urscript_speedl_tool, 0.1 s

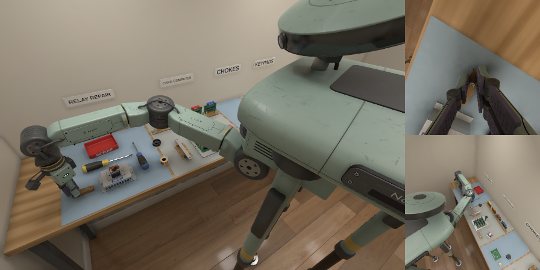R -454 603 391, 0 100 1, -87 -1 49, 13. Base. Camera 637, 2 64 77, 100 -3 0

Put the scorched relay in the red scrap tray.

speedl(in_tool([0.000, 0.000, -0.015, 0.00, 0.00, 0.00]), a=5)
rq_move(228)
set_base([0.000, 0.000, 0.00])
